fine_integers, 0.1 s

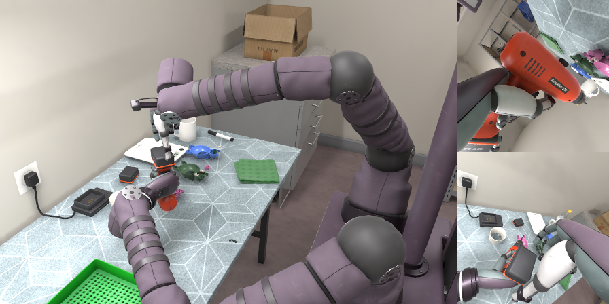R 621 1 994, 0 0 -100, 74 -67 0, 67, tips 15 -15 139, 15 99 141, 6 35 80, -9 32 71, -22 32 63. L 675 -57 886, 61 -77 17, 76 63 13, 0, tips 54 -51 126, 18 -24 103, 5 -26 73, -8 -23 67, -19 -21 73. Camera 85 770 1505, 35 -79 -50, -91 -42 2
62087,116,99381,-28714,-12735,-3,6727,1494,-1527,13945,1481,9893,14054,641,3507,8022,-887,3230,7053,-2238,3185,6282,67532,-5728,88626,7048,12499,-6375,0,5356,-5136,12593,1794,-2357,10336,467,-2624,7302,-843,-2307,6670,-1903,-2144,7310

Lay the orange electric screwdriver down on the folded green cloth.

62144,194,97037,-28719,-12736,17,6748,1508,-1572,13957,1485,9912,14052,639,3507,8032,-884,3230,7063,-2236,3184,6291,67546,-5745,88732,7102,12595,-6356,0,6782,-5424,11890,1794,-2346,10333,403,-3149,7159,-965,-2762,6465,-1861,-2091,6506
